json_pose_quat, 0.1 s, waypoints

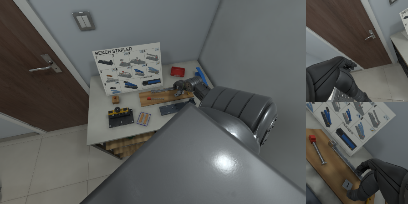R 348 -504 63, 0 0 -100, 93 -36 0, 46, tips 13 10 104, 20 69 105, 5 69 105, -8 34 56, -18 33 50. L 462 339 447, 0 0 -100, -100 0 0, 81, tips 13 10 103, 18 -89 104, 3 -90 105, -11 -90 102, -24 -88 86. Base. Camera 102 -47 720, 38 -36 -85, -68 -73 0
{"right": {"position": [0.348, -0.504, 0.063], "rotation": [0.002, -0.826, -0.564, 0.000], "gripper": 0.046, "thumb": [0.013, 0.010, 0.104], "index": [0.020, 0.069, 0.105], "middle": [0.005, 0.069, 0.105], "ring": [-0.008, 0.034, 0.056], "little": [-0.018, 0.033, 0.050]}, "left": {"position": [0.462, 0.339, 0.447], "rotation": [0.000, 0.707, -0.707, -0.001], "gripper": 0.081, "thumb": [0.013, 0.010, 0.103], "index": [0.018, -0.089, 0.104], "middle": [0.003, -0.090, 0.105], "ring": [-0.011, -0.090, 0.102], "little": [-0.024, -0.088, 0.086]}, "base": [0.000, 0.000, 0.000]}

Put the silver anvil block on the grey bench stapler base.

{"right": {"position": [0.348, -0.505, 0.050], "rotation": [0.000, -0.823, -0.568, -0.002], "gripper": 0.047, "thumb": [0.013, 0.009, 0.104]}}
